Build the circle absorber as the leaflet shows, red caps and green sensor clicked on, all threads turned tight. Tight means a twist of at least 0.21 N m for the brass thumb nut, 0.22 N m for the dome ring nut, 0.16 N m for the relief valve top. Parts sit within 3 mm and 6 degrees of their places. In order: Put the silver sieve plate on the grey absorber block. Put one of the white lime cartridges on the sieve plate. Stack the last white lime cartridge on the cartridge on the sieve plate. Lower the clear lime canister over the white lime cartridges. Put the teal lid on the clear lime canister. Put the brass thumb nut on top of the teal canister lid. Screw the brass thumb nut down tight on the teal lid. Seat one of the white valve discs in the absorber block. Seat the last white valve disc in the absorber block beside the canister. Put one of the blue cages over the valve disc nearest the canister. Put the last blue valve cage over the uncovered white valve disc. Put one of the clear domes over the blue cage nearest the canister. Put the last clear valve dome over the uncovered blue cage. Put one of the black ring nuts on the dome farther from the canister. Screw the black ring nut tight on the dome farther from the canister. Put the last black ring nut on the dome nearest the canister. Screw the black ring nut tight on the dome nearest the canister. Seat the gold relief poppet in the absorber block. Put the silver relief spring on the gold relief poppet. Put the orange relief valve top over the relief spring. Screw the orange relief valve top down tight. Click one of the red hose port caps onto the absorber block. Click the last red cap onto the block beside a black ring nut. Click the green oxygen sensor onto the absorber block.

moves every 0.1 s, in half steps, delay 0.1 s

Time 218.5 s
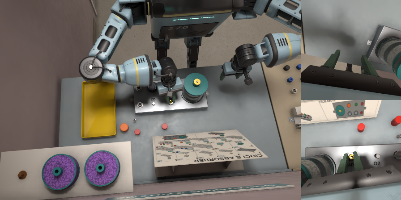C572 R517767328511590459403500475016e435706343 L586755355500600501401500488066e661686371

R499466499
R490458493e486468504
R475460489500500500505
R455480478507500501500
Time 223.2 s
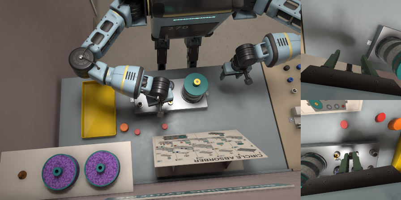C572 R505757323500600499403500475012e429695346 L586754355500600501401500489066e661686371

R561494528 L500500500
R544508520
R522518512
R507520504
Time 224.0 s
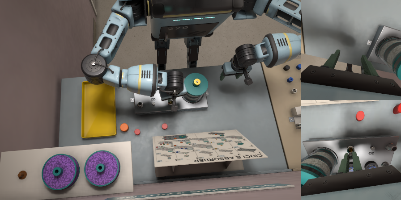C572 R517760329500600500403500475012e441697340 L586755355500600501401500488066e661687371

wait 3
R500502500
R500508500
R500512500
R500510500
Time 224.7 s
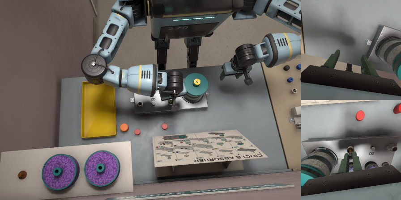C572 R517761329500600500403500475012e441697340 L586755355500600501401500488066e661687371

R500510500
R501512501
R501512501
R500510500
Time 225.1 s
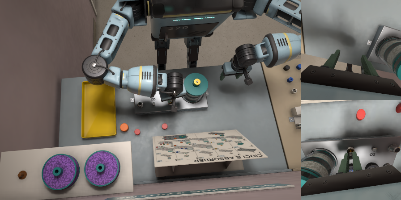C572 R517763329500600500403500475012e441699339 L586755355500600501401500488066e661687371

R500510500501500499500
R500510500
R500510500
R500510500
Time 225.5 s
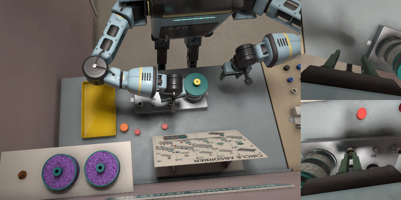C572 R517766329501600500403501475012e441700340 L586755355500600501401500488066e661687371

R500510500
R500512500
R500508500
R500504500
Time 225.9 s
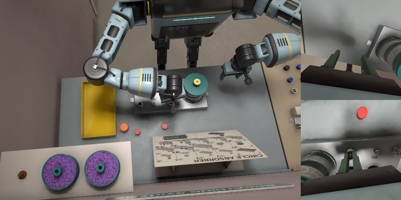C572 R517768329501600500403501475012e441701340 L586755355500600501401500488066e661687371

hold
hold
R500502500500500500512
hold
hold
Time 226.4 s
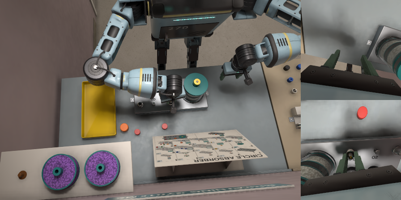C572 R517768329501600500403501475024e441702340 L586755355500600501401500488066e661687371

hold
R500488500
R500470500e500476500
R494456497
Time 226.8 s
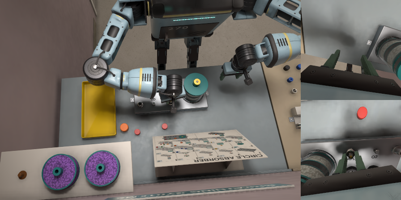C572 R517766329501600500403501475024e441701340 L586755355500600501401500488066e661687371

R484448491
R466460481500494500506
R447484472500480500500
R439502467500462500506
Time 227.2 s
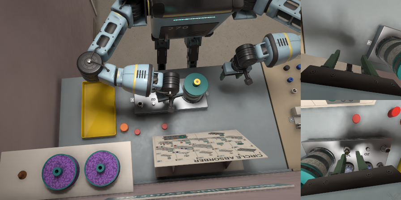C572 R512757327501600500404501471030e437696341 L586755355500600501401500488066e661687371

R437510465500446500500
R437512465499436501507
R437514468499430501500e465500525
R439514469501430501506
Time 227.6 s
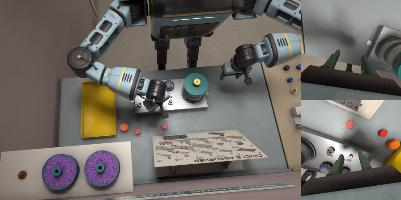C572 R498759319501600500425501434043e427697347 L586755355500600501401500488066e661687371

R440512468500430500500
R440514468500430500506
R440512468499430501500
R440512468499430501506
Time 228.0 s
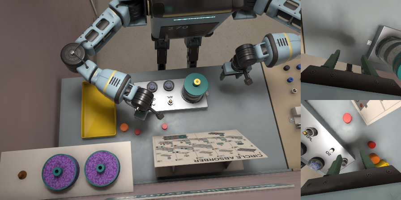C572 R484762312501600500469501405055e420698352 L586755355500600501401500488066e661687371

R440512468500430500500e478498518
R439514467500432500503e484498515
R433512464500432500500e482502517
R434516465499446501500
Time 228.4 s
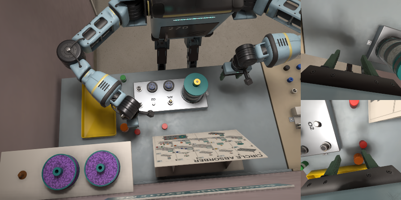C572 R471765304501600500520500402064e415698356 L586754355500600501401500488066e661687371

R443526471499468501500
R459528477500484500500
R478528488500494500500
R493520496
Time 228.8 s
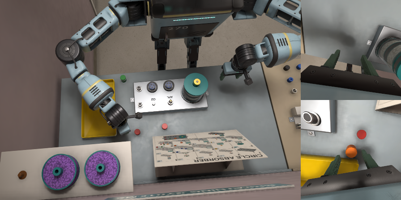C572 R459771299500600500542500409064e413700359 L586755355500600501401500488066e661687371

hold
R501502501
hold
hold
hold
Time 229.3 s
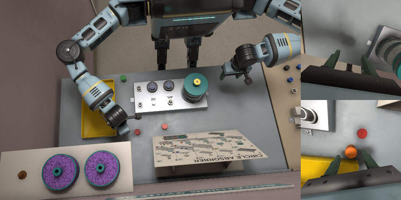C572 R459772299500600500541500409064e413702359 L586755355500600501401500488066e661687371

R500512500500500500497
R501524499500500500492
R501528499
R500524500
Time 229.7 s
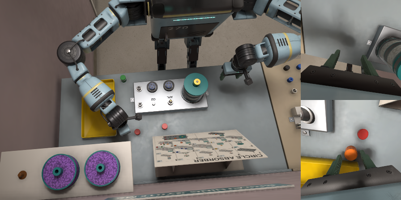C572 R459776298500600500542500409056e414703358 L586755355500600501401500488066e661687371

R499520501
R500512500
R501506499
R500502500500500500497
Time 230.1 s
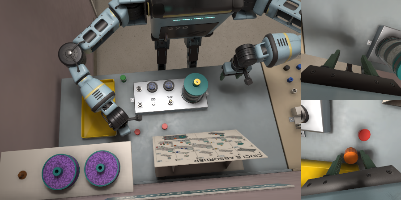C572 R459779298500600500541500409056e414705358 L586755355500600501401500488066e661687371

hold
R500500500500500500479
hold
hold
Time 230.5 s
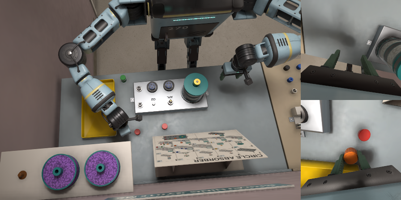C572 R459780298500600500541500409039e414705358 L586755355500600501401500488066e661687371

hold
R500500500500500500493
R500500500500500500504
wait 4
R504482504
R515466508500498500500
R536456519500486500500e503478497
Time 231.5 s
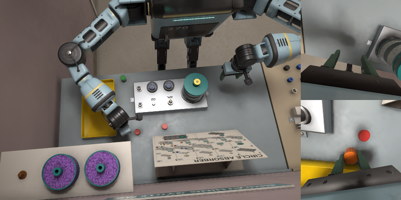C572 R460777299500600500542499409039e414704358 L586755355500600501401500488066e661687371

R558456531500470500500e507476493
R564462533500452500500e511482488
R558474534501436501500e512490487
R556478531500430500500e515490486
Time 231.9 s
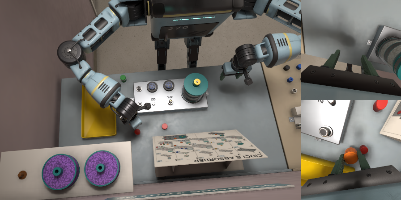C572 R472769305500600499566500424039e415700357 L586755355500600501401500489066e661687371

R554480530501432499500
R554480527501432499500
R553482528500430500500
R553480528500430500500
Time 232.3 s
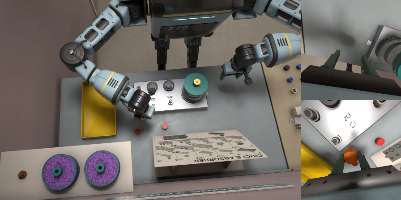C572 R484764312500600500595500469039e419698353 L586755355500600501401500488066e661687371

R553480528500432500500e526486480
R554480530500432500500e527484479
R554480530500430500500e526488480
R554482530500430500500e533492478
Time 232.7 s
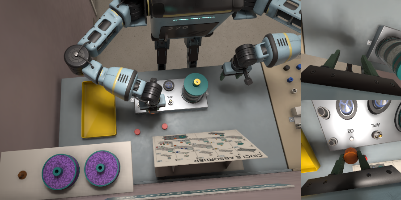C572 R496760318500600499598500521039e424696349 L586755355500600501401500489066e661687371

R557480529500434500500e536490478
R564482533500442500500e545490473
R569486537501452499500e548492473
R557502532501472499500
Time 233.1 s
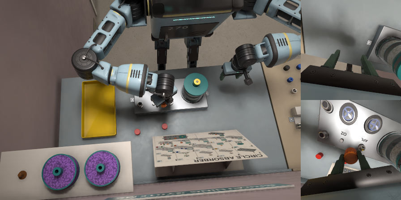C572 R509756326501600499577500564039e433694344 L586755355500600501401500488066e661687371

R539516522
R519526512
R506526503500500500500
R500518500
